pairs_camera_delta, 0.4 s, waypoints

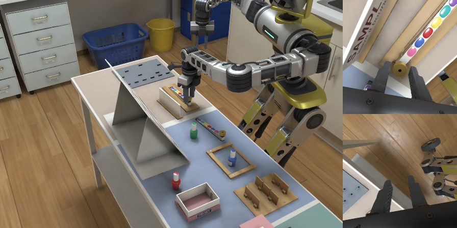R 147 -333 1795, 1 79 61, 100 1 -3, 30. L 77 -75 1588, 1 79 61, 58 -50 64, 35. Base. Camera 950, -1 -80 -61

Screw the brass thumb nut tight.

R: position x=+0 y=+0 z=-1 rotation rx=+0.0 ry=-0.3 rz=+0.4 | L: position x=+0 y=+0 z=+0 rotation rx=-0.1 ry=-5.6 rz=-4.2 grip=+5 | base forward=+0 left=+0 turn_left=+0.0
